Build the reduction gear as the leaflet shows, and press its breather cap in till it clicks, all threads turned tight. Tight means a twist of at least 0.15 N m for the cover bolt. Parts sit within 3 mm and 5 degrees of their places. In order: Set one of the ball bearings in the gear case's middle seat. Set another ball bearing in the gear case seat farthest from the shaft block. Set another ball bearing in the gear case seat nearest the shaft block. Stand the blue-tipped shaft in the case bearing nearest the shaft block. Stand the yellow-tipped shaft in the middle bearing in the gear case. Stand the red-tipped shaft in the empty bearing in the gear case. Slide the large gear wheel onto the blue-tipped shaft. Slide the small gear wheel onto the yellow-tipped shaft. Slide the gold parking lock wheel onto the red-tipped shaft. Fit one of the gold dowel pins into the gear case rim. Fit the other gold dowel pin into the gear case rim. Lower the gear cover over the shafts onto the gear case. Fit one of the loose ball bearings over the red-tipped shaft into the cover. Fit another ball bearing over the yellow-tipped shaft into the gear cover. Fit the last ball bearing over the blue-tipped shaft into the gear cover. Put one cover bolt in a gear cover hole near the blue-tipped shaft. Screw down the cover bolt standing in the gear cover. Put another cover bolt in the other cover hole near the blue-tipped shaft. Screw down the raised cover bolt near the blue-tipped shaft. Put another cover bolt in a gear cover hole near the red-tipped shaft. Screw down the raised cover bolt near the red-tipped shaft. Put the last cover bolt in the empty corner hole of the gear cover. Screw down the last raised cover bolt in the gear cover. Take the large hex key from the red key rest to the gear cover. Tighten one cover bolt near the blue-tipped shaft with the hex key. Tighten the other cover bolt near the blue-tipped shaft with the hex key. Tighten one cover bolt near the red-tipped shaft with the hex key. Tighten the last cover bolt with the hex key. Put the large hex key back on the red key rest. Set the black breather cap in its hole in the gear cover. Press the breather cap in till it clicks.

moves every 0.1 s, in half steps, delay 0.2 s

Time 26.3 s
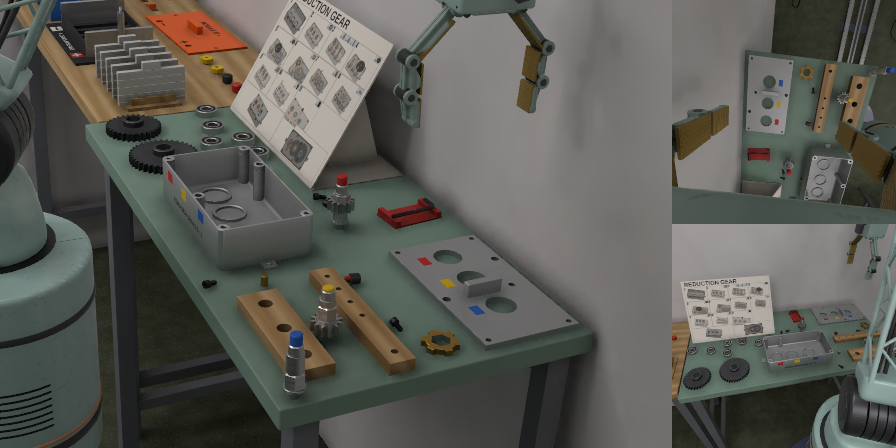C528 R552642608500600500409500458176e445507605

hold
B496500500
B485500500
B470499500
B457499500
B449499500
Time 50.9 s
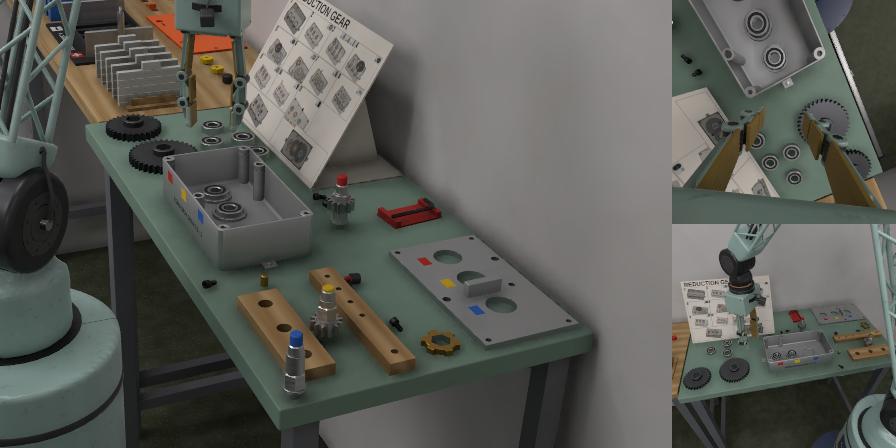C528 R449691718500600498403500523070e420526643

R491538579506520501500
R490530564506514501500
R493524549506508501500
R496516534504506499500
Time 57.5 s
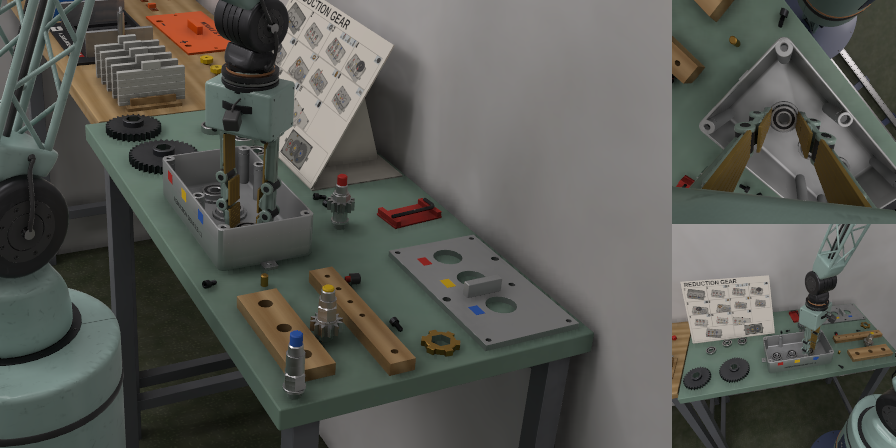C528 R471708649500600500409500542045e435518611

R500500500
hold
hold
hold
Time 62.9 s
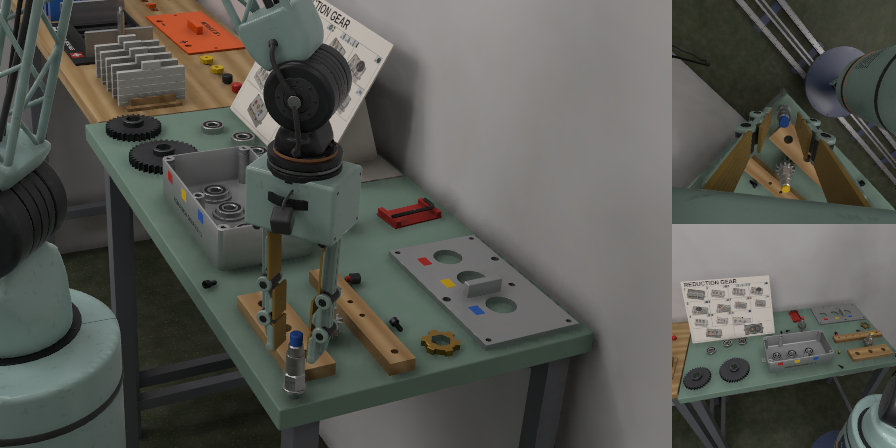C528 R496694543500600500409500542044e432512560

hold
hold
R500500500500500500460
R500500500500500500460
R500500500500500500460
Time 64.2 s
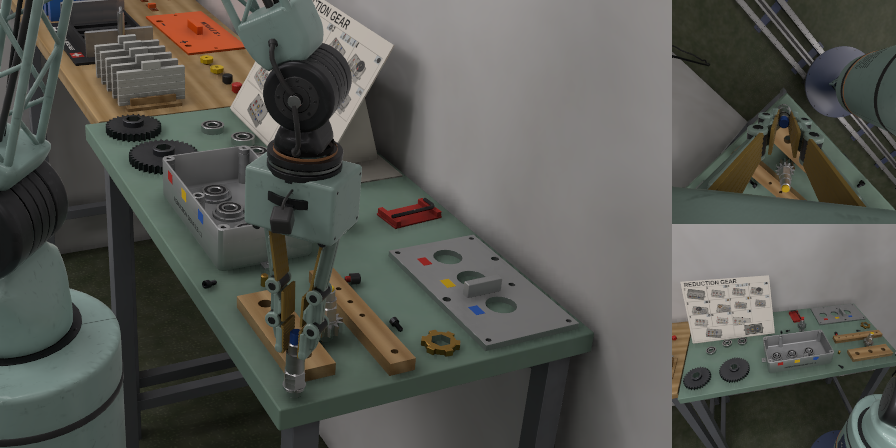C528 R496693543500600500409500542019e431511561

R485436565
R482460586502502499500
R480480597504504499500
R476490598506504501500
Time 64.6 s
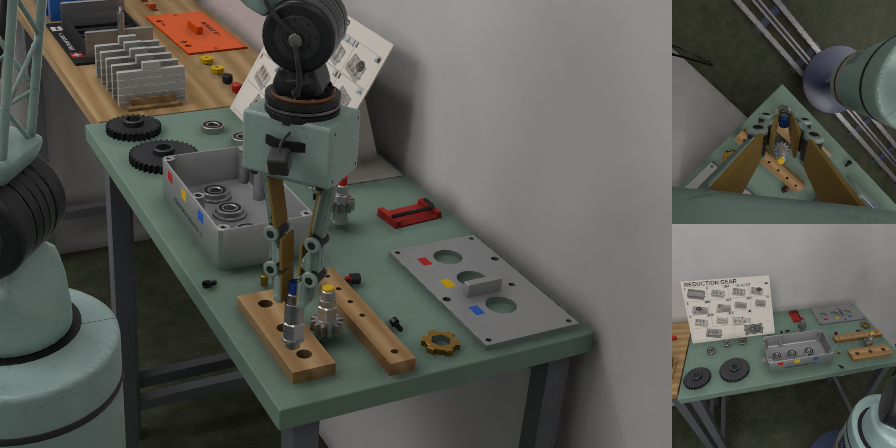C528 R493677554500600498410501543019e410508569

R476494596507504502500
R478494594
R479496593508504501500
R478496591508504501500
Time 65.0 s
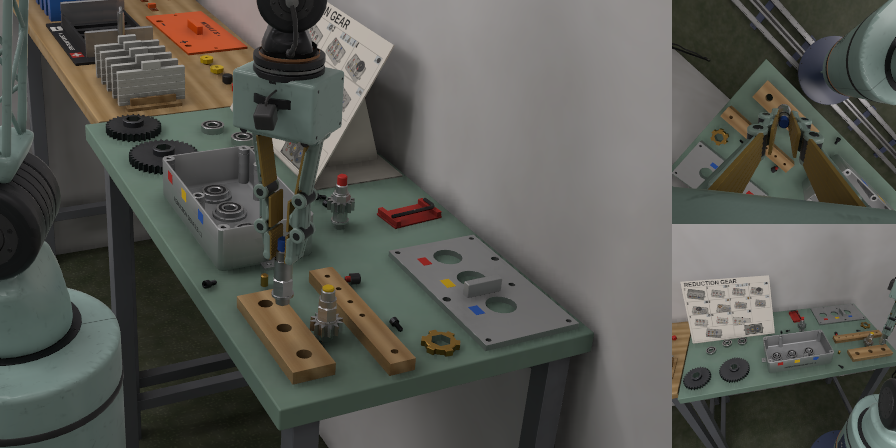C528 R488674575501600497411502546019e403507571

R478494591507504502500
R478494594507504502500
R478496594507504502500
R478496591507504502500
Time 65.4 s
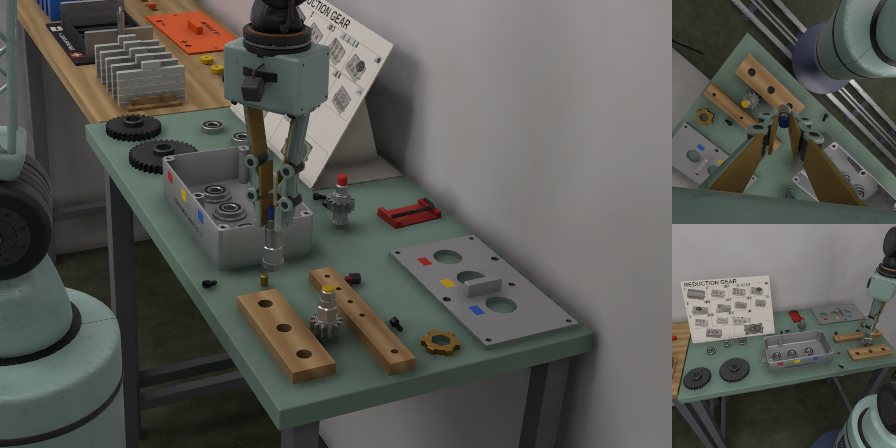C528 R484673595501600497413502549019e401507573

R479494593508504504500
R478494594508504504500
R478496597507504502500
R477496600507504502500
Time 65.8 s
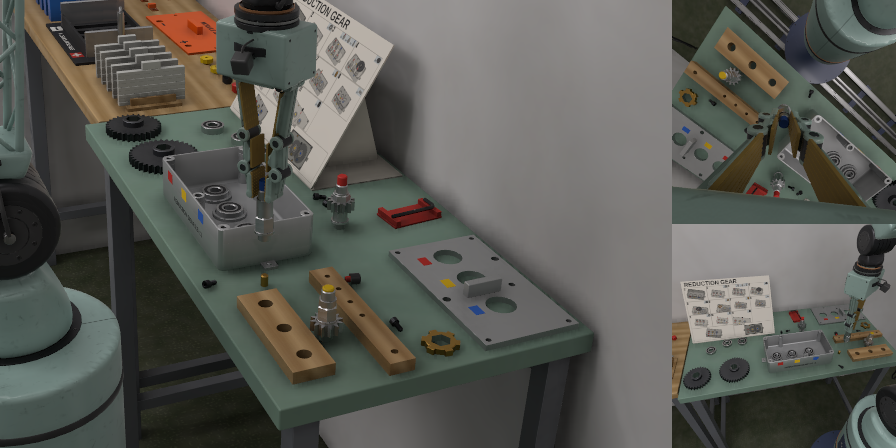C528 R479672615501600497415502552019e403507576

R479498601505504503500
R478512597505504503500
R480530590
R484546564507502502500
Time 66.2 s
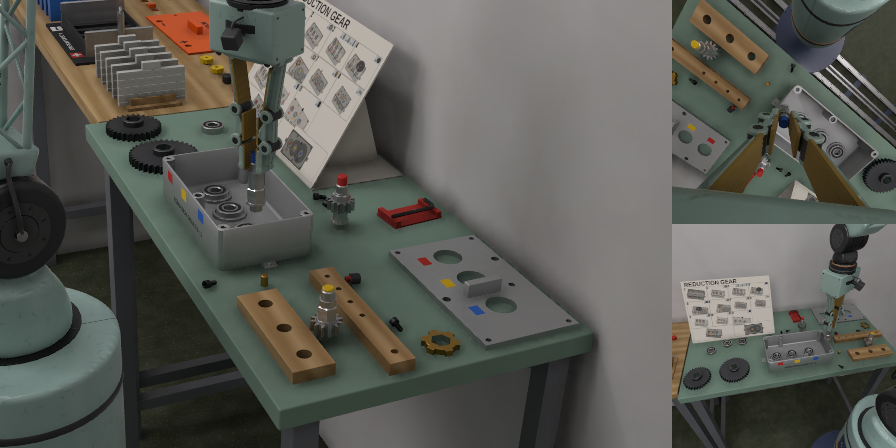C528 R474672637501600497416502555019e408508583

R493554536
R497550512
R500538503
R500524500
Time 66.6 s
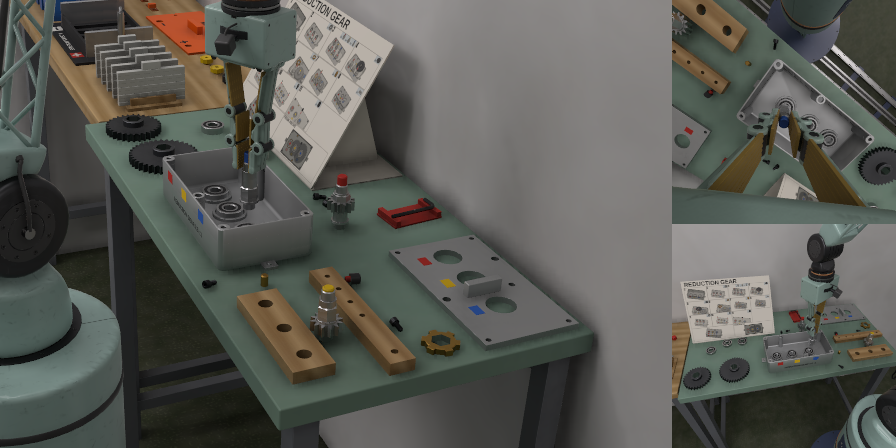C528 R471682649500600499417501556019e416510593

R500514500
hold
R500500500
hold
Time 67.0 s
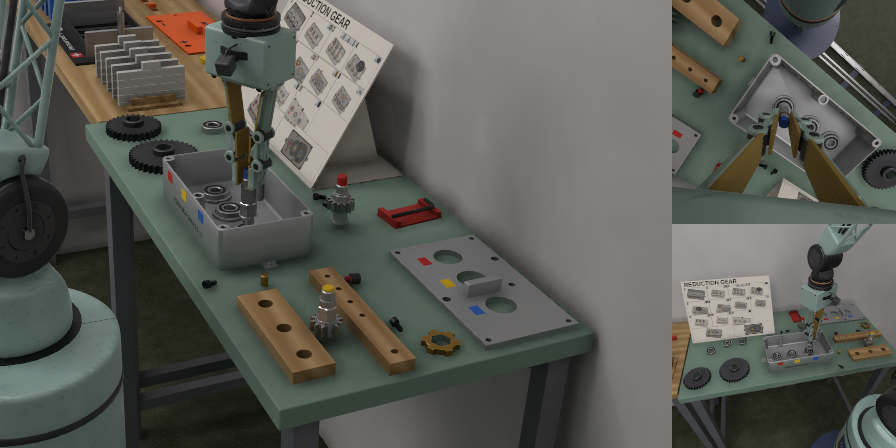C528 R471687649500600500417500556019e419511595

hold
R500500500
R499502498
R499506498498500501500
R500508500
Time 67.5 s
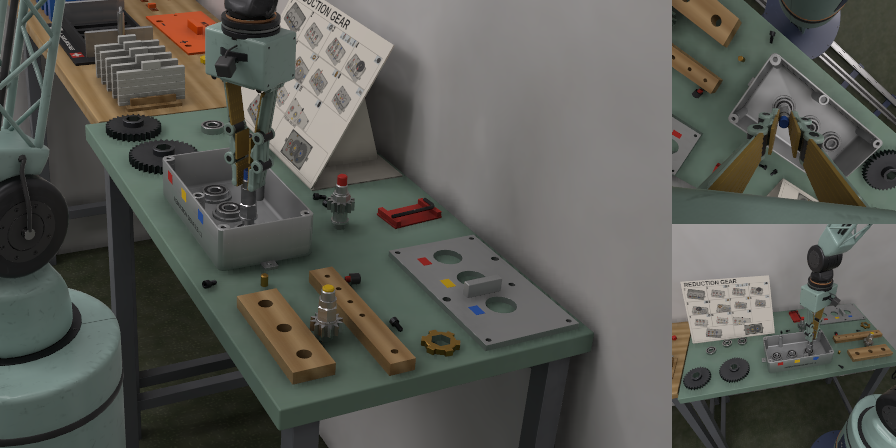C528 R471687649500600500417500556019e419511596

R501508502
R500508500
R500510500
R500510500
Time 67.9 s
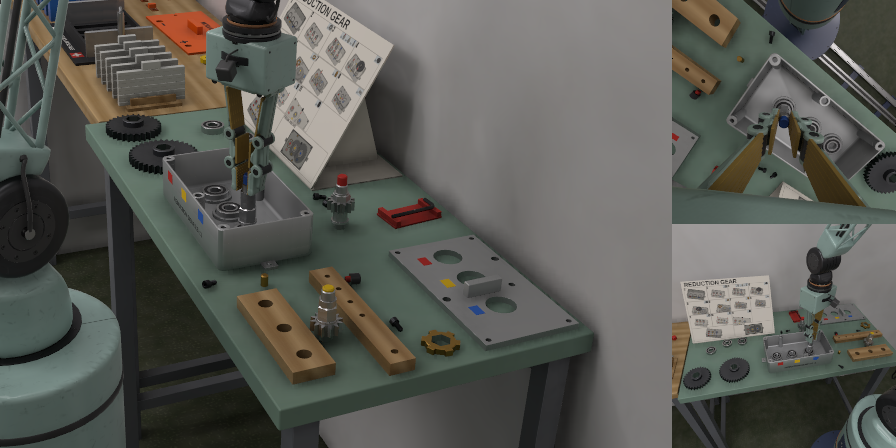C528 R471689649499600499417500556019e421512598

R499508498
R499506498
R500504500
R500504500
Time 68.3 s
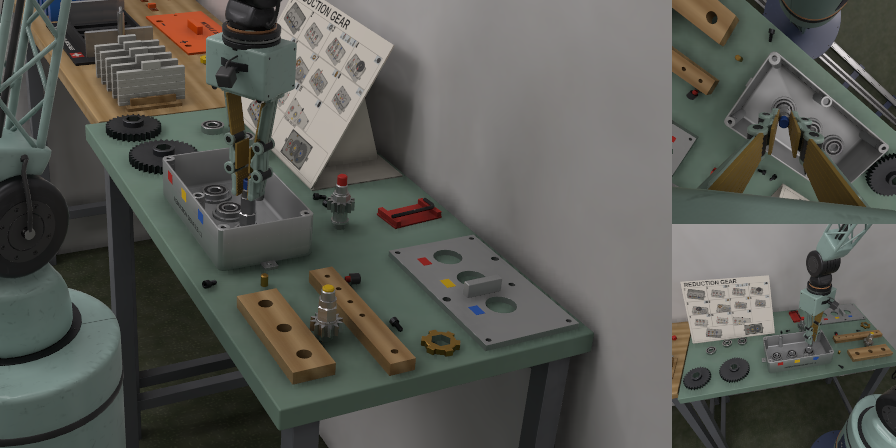C528 R471691649500600499417500556019e422512599

hold
R500500500
hold
hold
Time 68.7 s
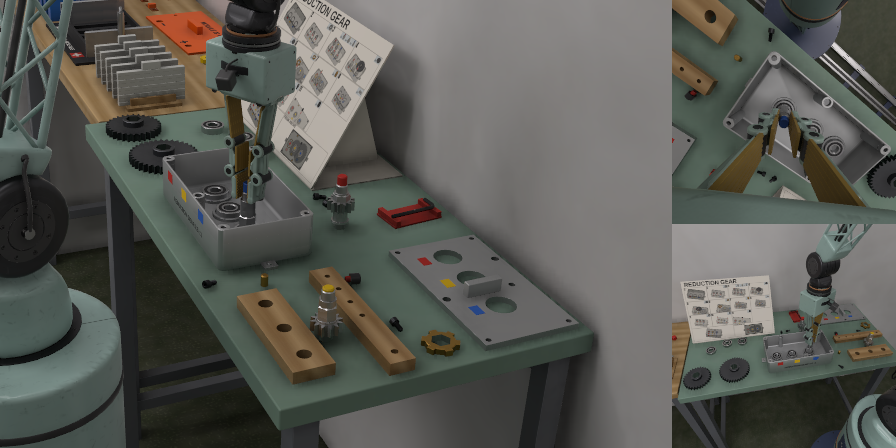C528 R471692649500600499417500556019e423512600

R500502500502500499525
hold
R500502500500500500500
hold
hold
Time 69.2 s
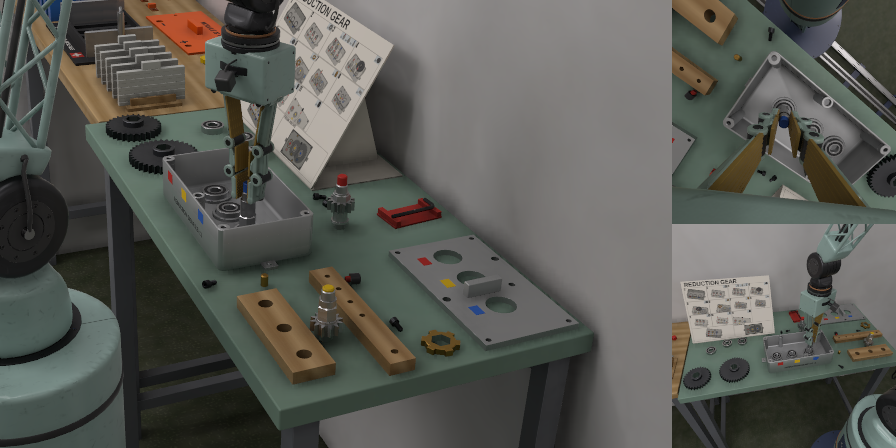C528 R471693649500600500417500556028e423512600

hold
R500486500
R500462500
R504438489
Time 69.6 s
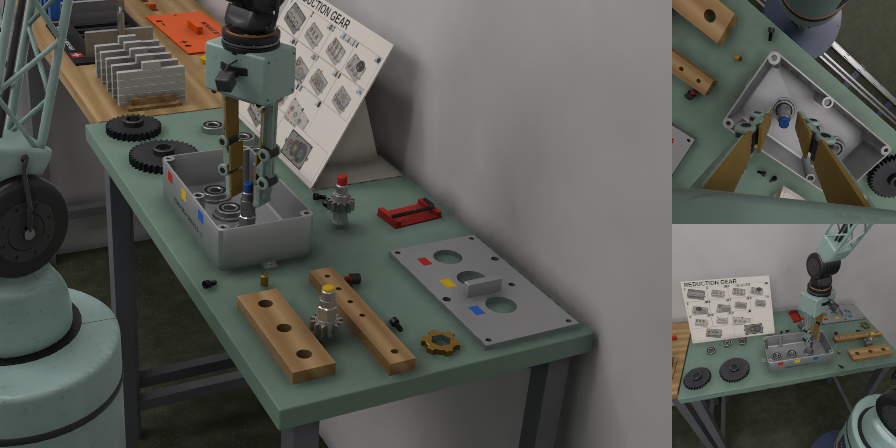C528 R471692649500600500417500556044e422512599

R515426470
R528436445
R539466420
R546494407
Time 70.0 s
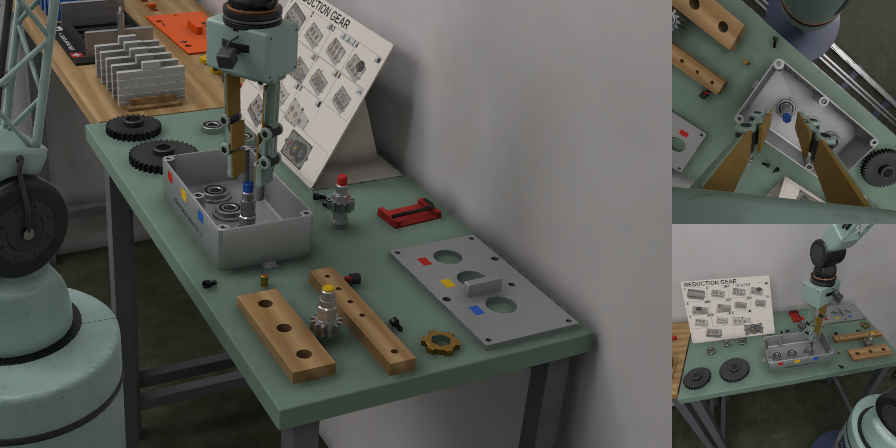C528 R473681646500600500417500556044e415509590

R545510405
R545514405
R545516405
R545516405
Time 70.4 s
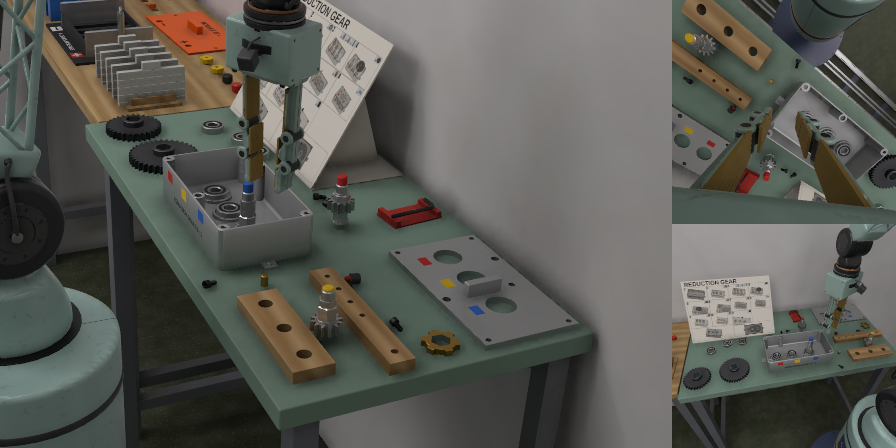C528 R482677627499600502417497556044e412508582

R545518405
R545518405
R545516403
R545516405
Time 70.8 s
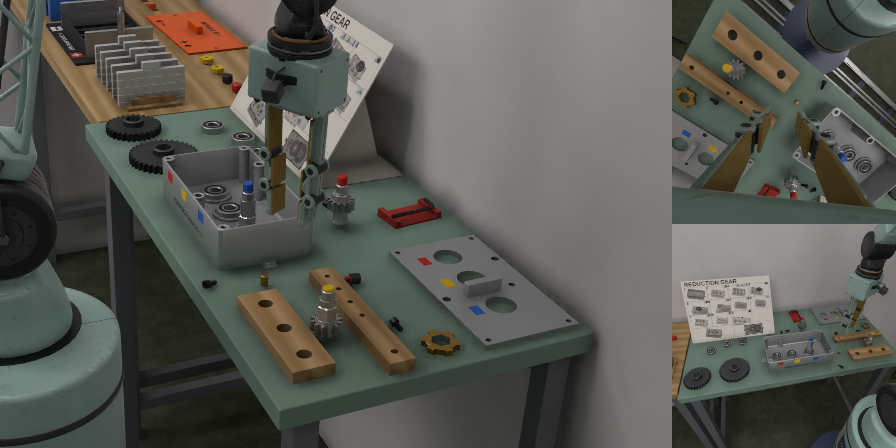C528 R491680607498600503417497556044e417509578

R541514416
R532514431
R522510447
R517506461
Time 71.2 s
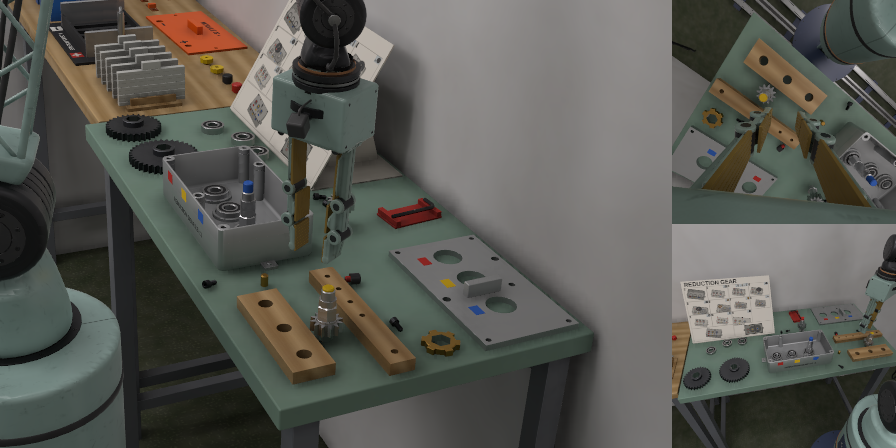C528 R502684586499600503417497556044e427510574

R511504476
R506504488
R502502496
hold
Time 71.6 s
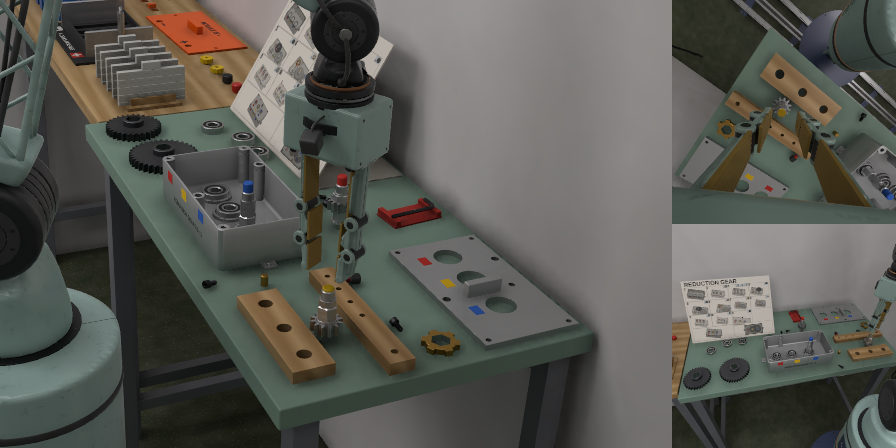C528 R505685578499600501417499556044e429511573

hold
hold
R502520499
R502538499
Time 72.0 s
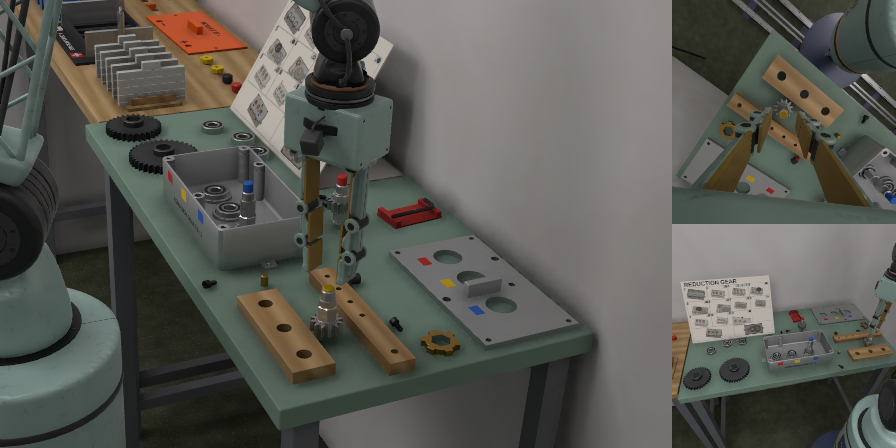C528 R505685578500600500417500556044e429511573

R502542499
R497530500
R500520500
R500512500
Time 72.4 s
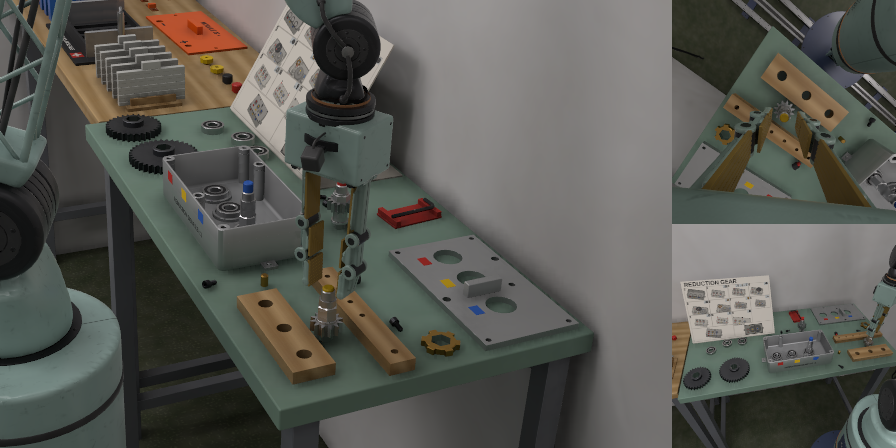C528 R505692578499600500417500556044e436512573

R500506500
hold
hold
R500500500500500500460
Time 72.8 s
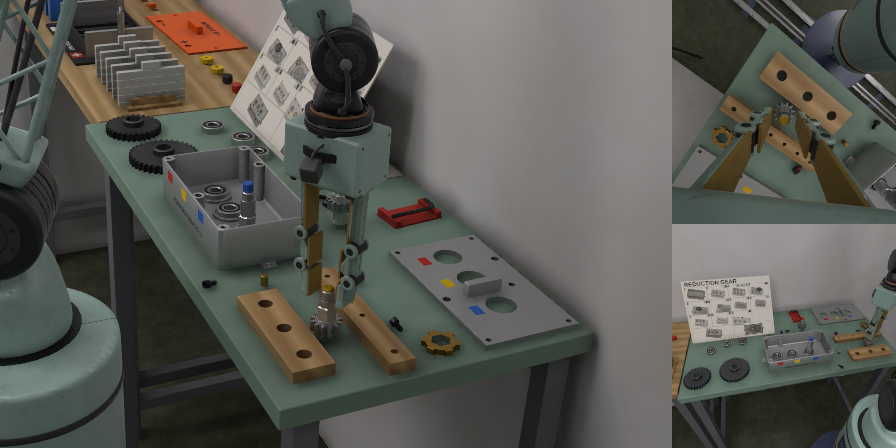C528 R505695578500600500417500556044e439513573

R500500500500500500460
R500500500500500500460
R500500500500500500463
hold
hold
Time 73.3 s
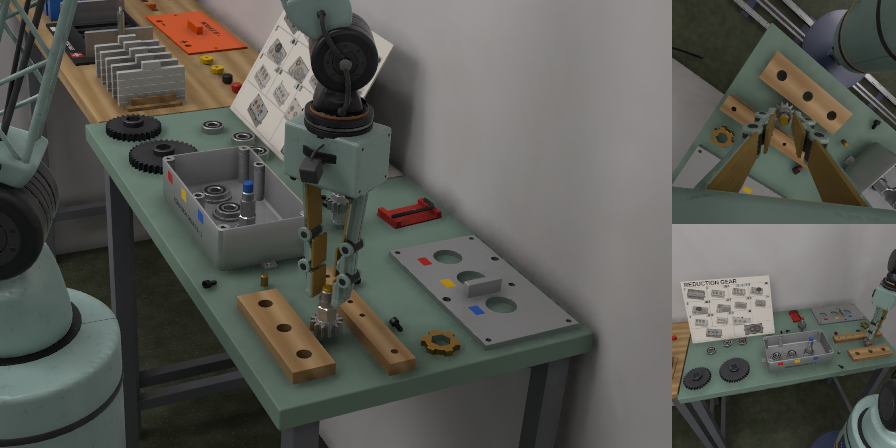C528 R505695578500600500417500556019e439513573

R500496500
R498476504
R496452511
R483440534
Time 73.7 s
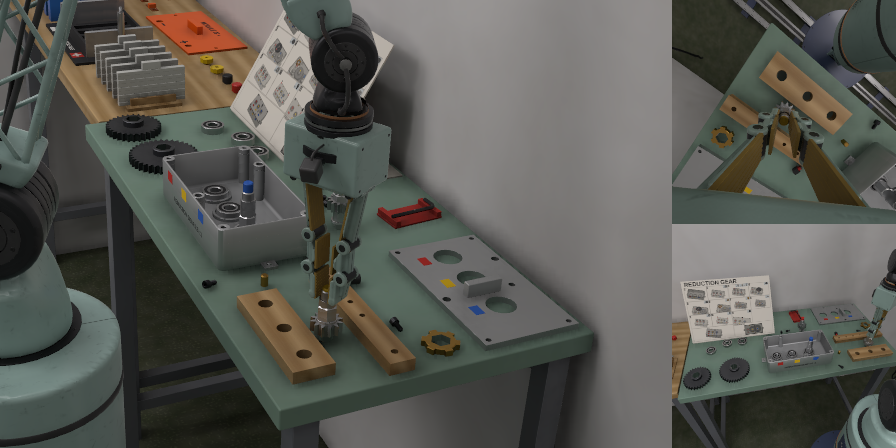C528 R505695578500600500417500556019e438513573

R472438561
R461446580502502499500
R457460588
R457468590
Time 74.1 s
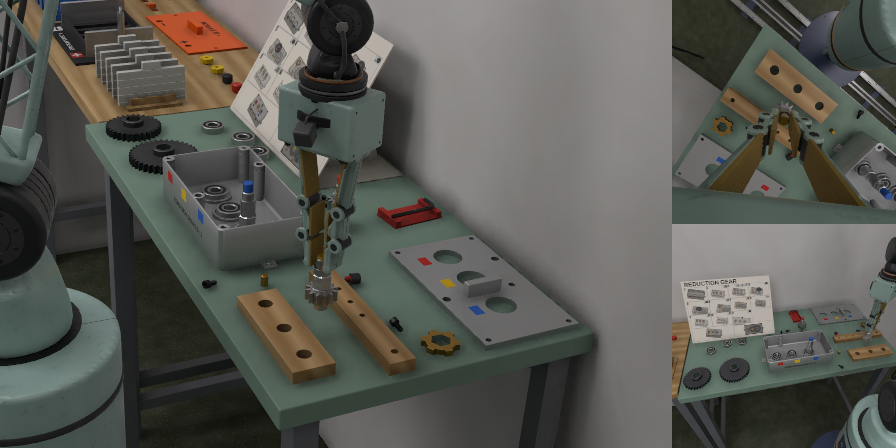C528 R501682587500600498417502556019e420509576

R457470590505500503500
R455470592505502503500
R455472592
R455470592
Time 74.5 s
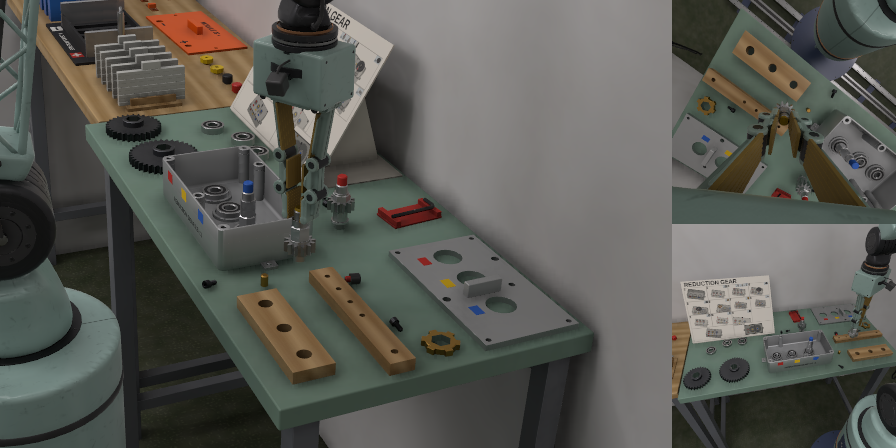C528 R493675604502600497418503557019e412508577

R457470593508502504500
R455470592
R455470592505502503500
R457470593
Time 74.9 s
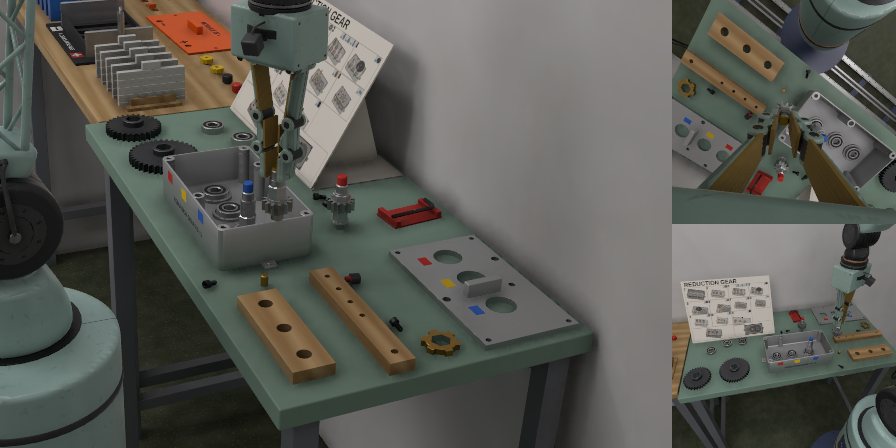C528 R483669625502600497419503558019e406508578

R457470593505502503500
R457472593
R455476592
R457500590
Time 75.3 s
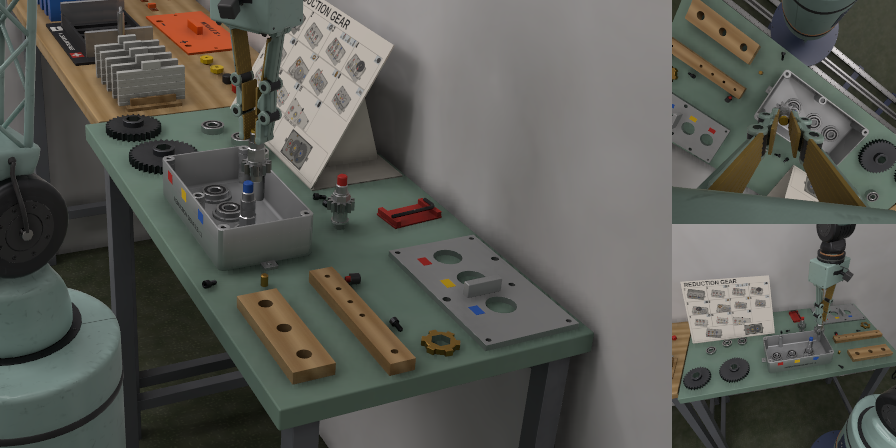C528 R472662647502600497420503559019e404508581

R461526582504502505500
R472562558
R486584531
R496586511
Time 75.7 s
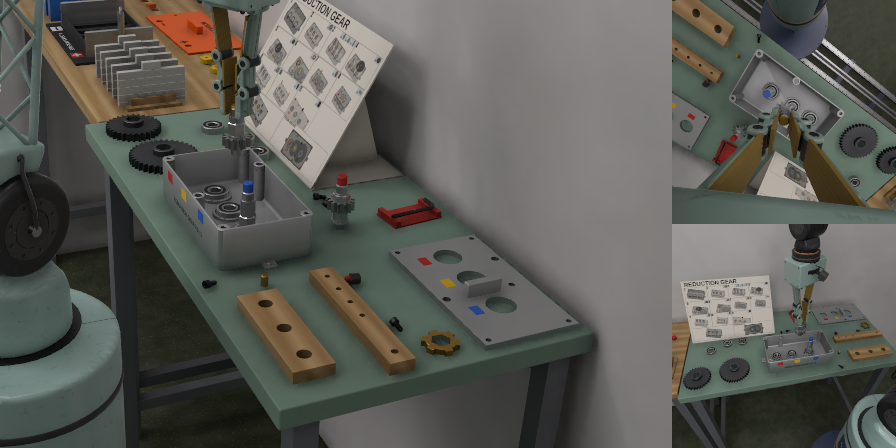C528 R464663664502600497420503560019e407508588

R498570501
R500554500
R500538500
R500522500
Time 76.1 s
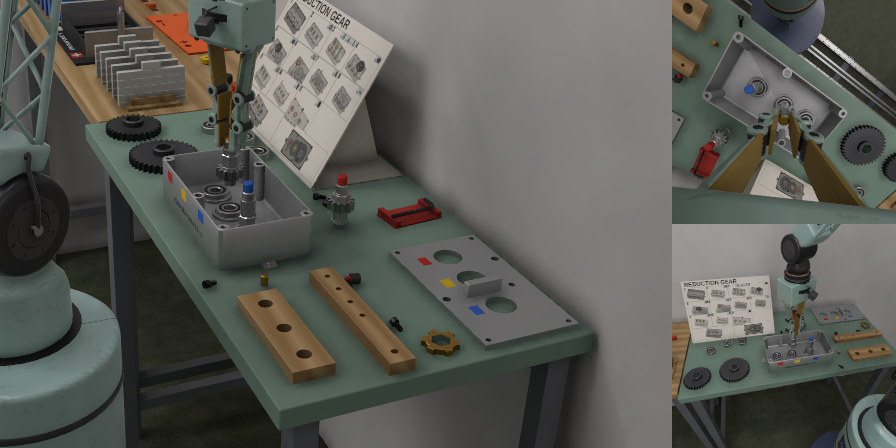C528 R462682668500600499420500560019e417512602

R500512500
R499504498
hold
hold
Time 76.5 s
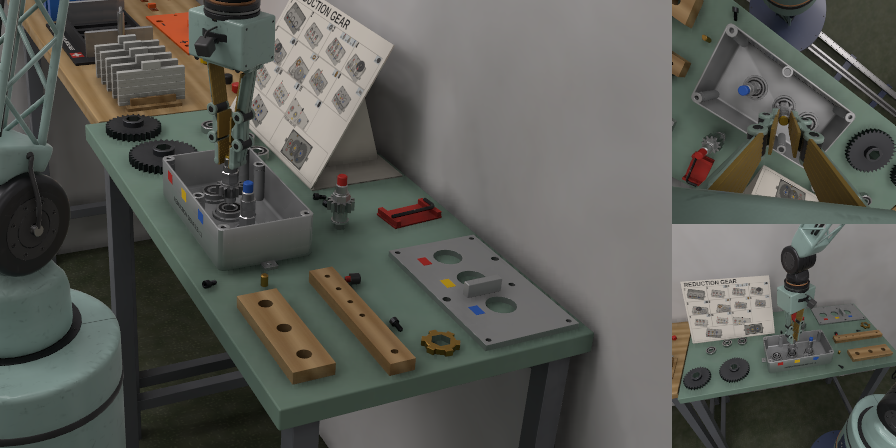C528 R462687668500600499420500560019e418513605

hold
R500500500
R500502500
R501504502502502499500
R501506502
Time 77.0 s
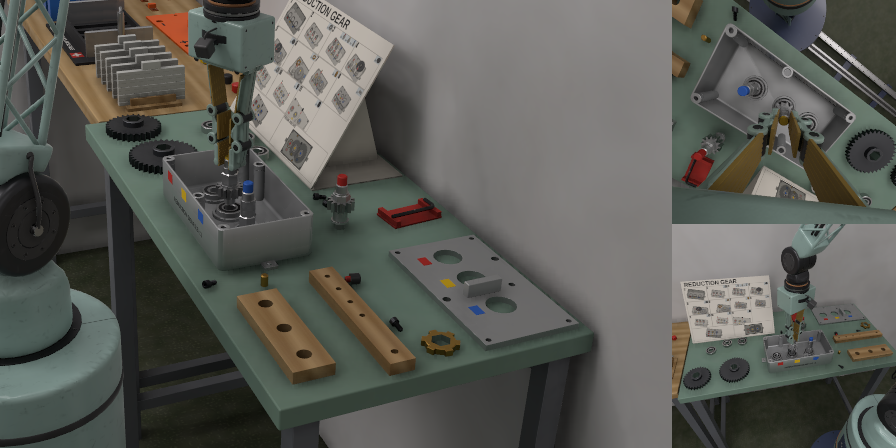C528 R462687668500600499420500560019e419513606

R500508500500500500500
R500510500
R500510500
R500508500
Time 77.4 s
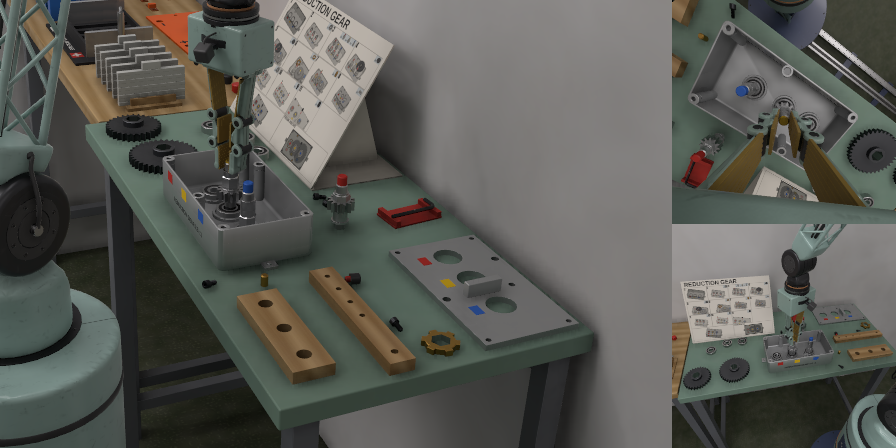C528 R462689668500600500420500561019e420513607

R500506500
R500504500
R499504498
R499504498
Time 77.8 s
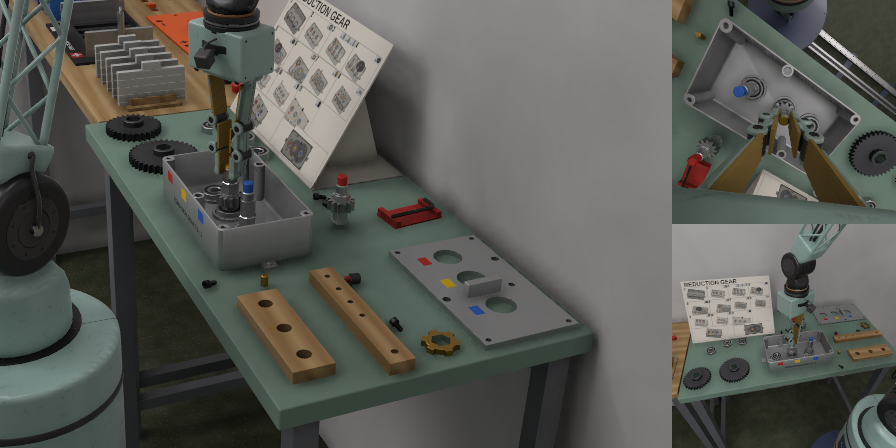C528 R462692668500600500420500561019e421514609

R500502500
hold
hold
R500502500500500500525
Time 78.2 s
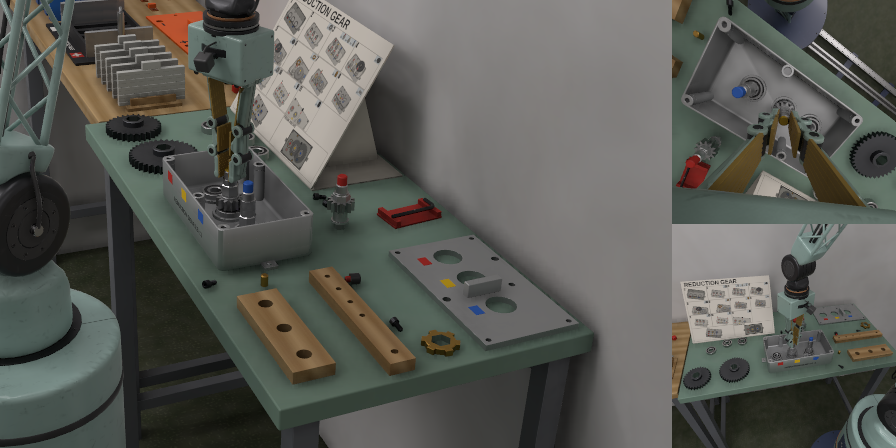C528 R462693668500600500420500561019e421514609

hold
hold
hold
hold
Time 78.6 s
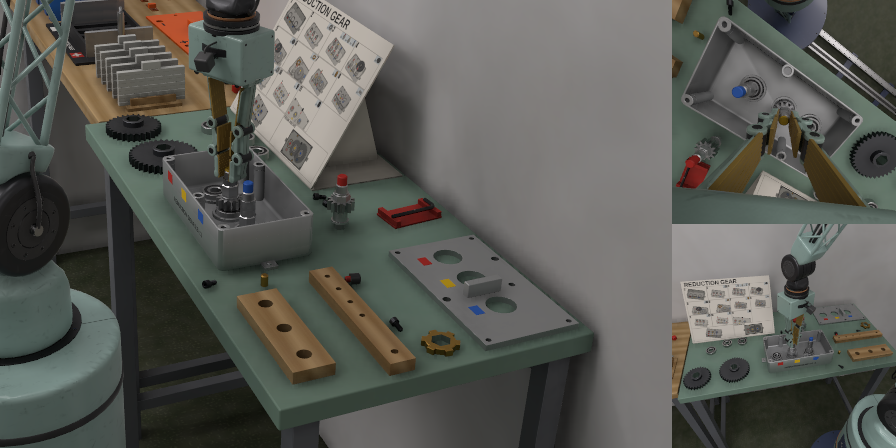C528 R462693668500600500420500561032e421514610

hold
R500488500
R502468499
R516452498
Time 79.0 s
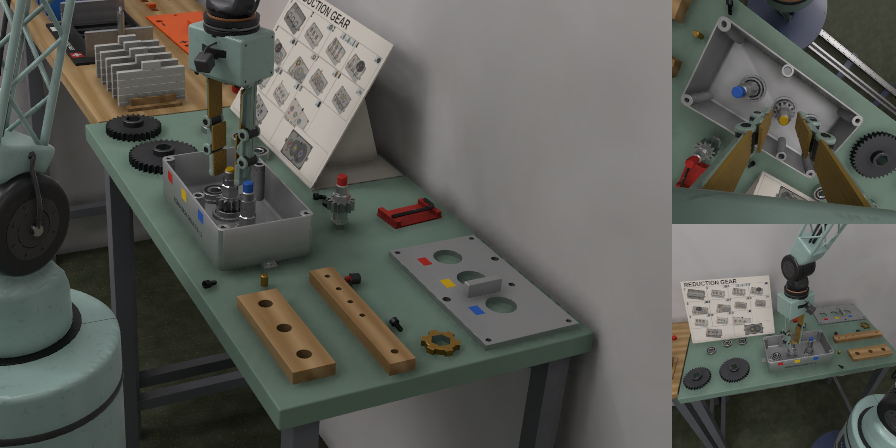C528 R462693668500600500420500561044e421514609

R544446498
R569456496
R587472494
R597488494
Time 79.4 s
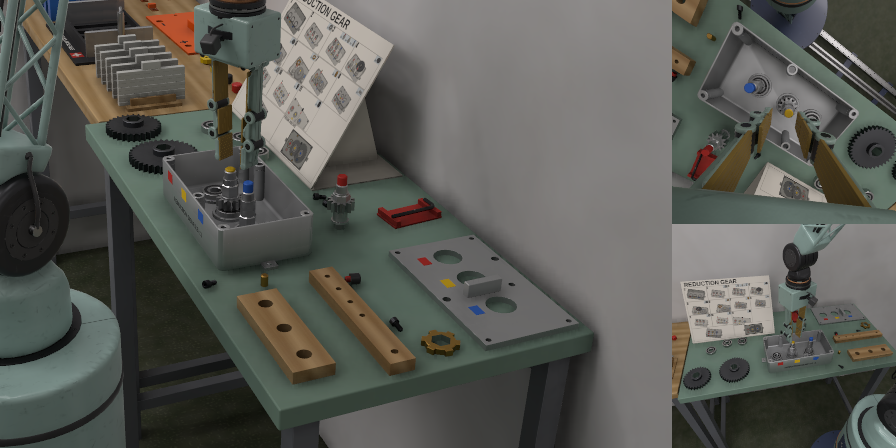C528 R466684667500600500420500561044e419512603

R599496493
R596498492
R595498494
R585502494
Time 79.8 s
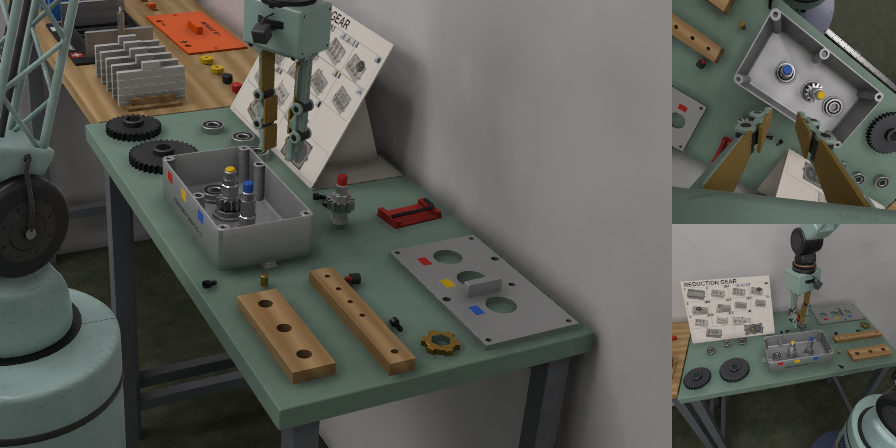C528 R488679666498600500420498561044e430515605

R570504495
R555510495
R539512497
R523514497
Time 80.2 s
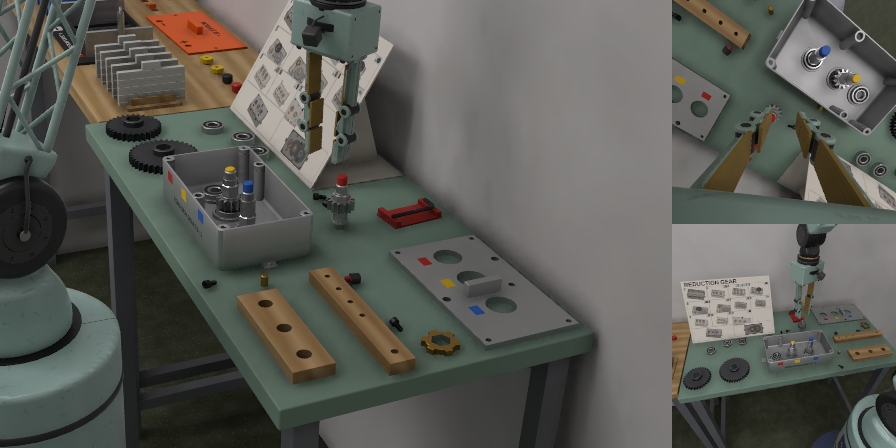C528 R505679665498600500420498561044e439518608

R509512498500500497500
R503508500
hold
hold
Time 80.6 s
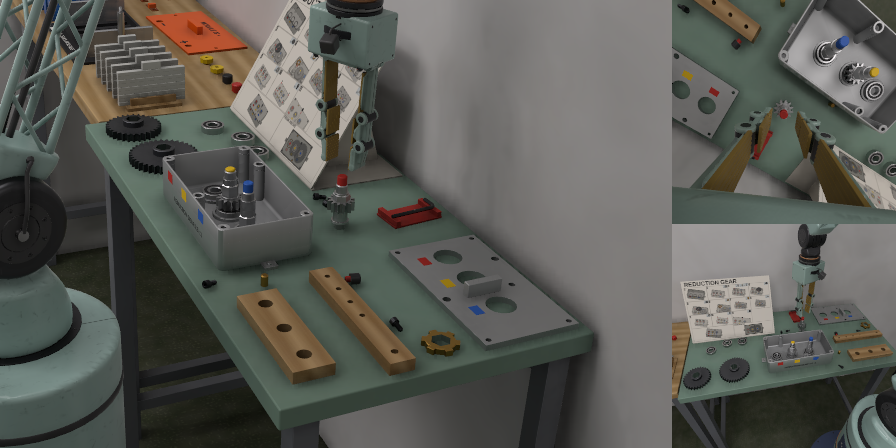C528 R510682664499600500421499561044e442519609

hold
R497518500
R497536500
R501542502
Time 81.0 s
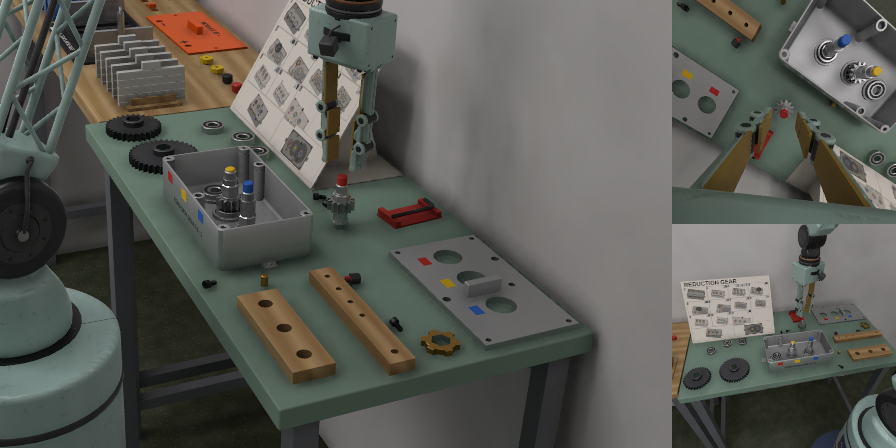C528 R510683665500600500420500561044e442519610

R500538500
R500532500
R500526500
R500516500
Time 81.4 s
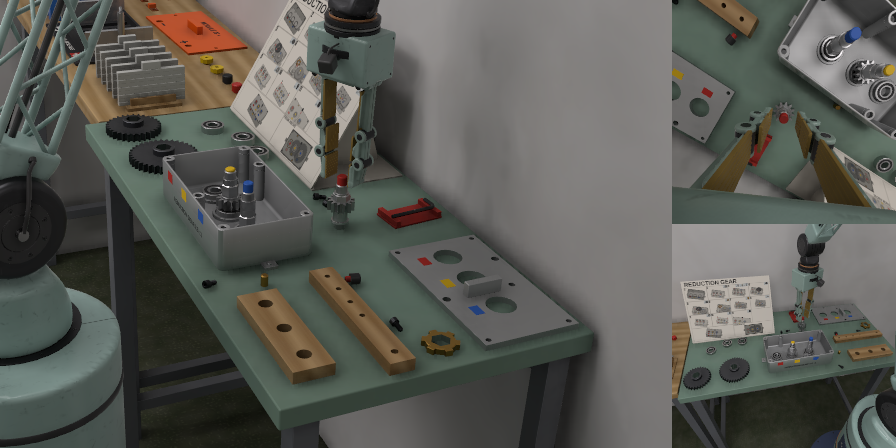C528 R509691665499600500420500561044e447522613

R500508500
R500502500
hold
hold
